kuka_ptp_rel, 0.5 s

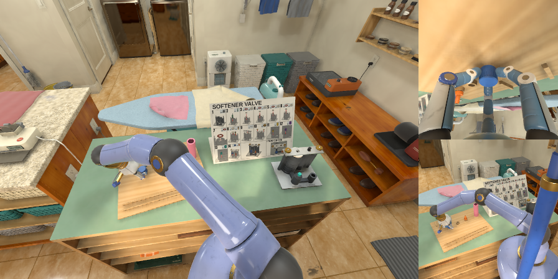R joints -36 65 27 61 -56 66 51, 553 389 33, 36 -26 -90, 87 45 22, 29, tips 0 -23 146, 20 12 146, -19 11 146. Torso joints 574. Base. Camera 20 141 750, 69 -9 -72, -13 -99 0

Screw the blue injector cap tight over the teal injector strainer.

PTP_REL {A1 9.27, A2 -12.41, A3 2.89, A4 20.37, A5 -1.43, A6 -5.46, A7 0.84}
GRIP(14.0)
SET_thumb({thumb_x 0.0, thumb_y 1.1, thumb_z -0.4})
SET_index({index_x -1.0, index_y -1.9, index_z -1.0})
